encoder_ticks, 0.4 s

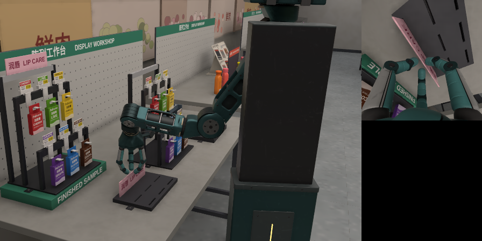R joints -90 25 76 -39 -91 -105, 151 455 78, 0 0 -100, -98 -19 0, 20, tips 0 -18 153, 15 9 153, -16 9 153. Torso joints 803. Base. Camera -1119 249 700, 95 2 -32, 3 -100 3
1027,2337,2907,1604,1009,848,20,0,-18,153,15,9,153,-16,9,153,803,0,0,2048

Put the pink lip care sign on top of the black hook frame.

1027,2335,2879,1604,1033,867,3,0,-9,153,7,4,153,-9,5,153,803,0,0,2048
